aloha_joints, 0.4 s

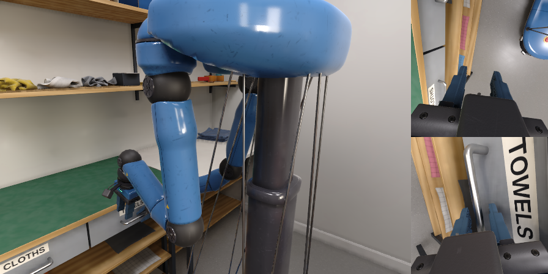R joints -21 6 61 8 -20 -83, 559 -22 684, 67 31 -68, 71 1 70, 32. L joints -9 -15 131 -2 -101 -82, 377 180 877, 26 0 -97, -97 0 -26, 42. Torso joints 686. Base. Camera -375 634 1383, 61 -75 -25, -78 -63 1
[-0.150, -0.269, 2.282, -0.040, -1.757, -1.437, 0.44, -0.363, 0.104, 1.070, 0.145, -0.352, -1.457, 0.34, 0.686, 0.000, 0.000, 0.000]

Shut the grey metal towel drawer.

[-0.151, -0.270, 2.283, -0.040, -1.756, -1.436, 0.44, -0.361, 0.063, 1.143, 0.136, -0.376, -1.450, 0.34, 0.686, 0.000, 0.000, 0.000]
